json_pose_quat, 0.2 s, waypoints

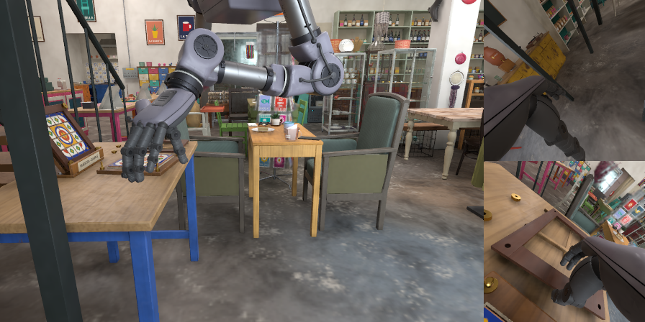R 213 -676 823, 0 0 -100, -38 -93 0, 48, tips 15 15 124, 23 78 125, 5 78 125, -11 40 66, -27 38 59. L 280 320 1005, 0 0 -100, -86 -50 0, 96, tips 15 12 123, 26 -105 124, 5 -106 125, -16 -106 122, -40 -102 103. Base. Camera 330 879 1162, -34 -90 -27, -93 36 -1
{"right": {"position": [0.213, -0.676, 0.823], "rotation": [0.000, 0.981, -0.193, 0.000], "gripper": 0.048, "thumb": [0.015, 0.015, 0.124], "index": [0.023, 0.078, 0.125], "middle": [0.005, 0.078, 0.125], "ring": [-0.011, 0.040, 0.066], "little": [-0.027, 0.038, 0.059]}, "left": {"position": [0.280, 0.320, 1.005], "rotation": [0.001, 0.867, -0.498, 0.001], "gripper": 0.096, "thumb": [0.015, 0.012, 0.123], "index": [0.026, -0.105, 0.124], "middle": [0.005, -0.106, 0.125], "ring": [-0.016, -0.106, 0.122], "little": [-0.040, -0.102, 0.103]}, "base": [0.000, 0.000, 0.000]}

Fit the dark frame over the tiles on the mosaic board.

{"right": {"position": [0.213, -0.675, 0.813], "gripper": 0.041, "thumb": [0.015, 0.020, 0.124], "index": [0.023, 0.074, 0.125], "middle": [0.005, 0.074, 0.125], "little": [-0.027, 0.038, 0.060]}}
